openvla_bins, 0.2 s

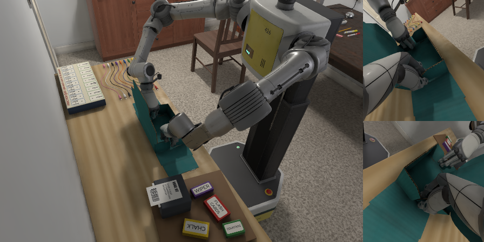R -160 -24 1310, -27 66 70, 48 72 -50, 0, tips 17 40 134, 25 54 134, 9 53 134, -11 47 60. L -44 105 1159, -1 76 64, 50 56 -66, 0, tips 19 -50 132, 26 -63 135, 7 -64 137, -11 -43 68. Base. Camera 911, 3 -72 -69

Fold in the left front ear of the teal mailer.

128 128 128 128 128 128 0 128 128 128 128 128 128 128 125 126 128 128 128 127 131 132 124 132 129 0 128 128 128 128 128 128 128 128 128 128 128 128 128 128 128
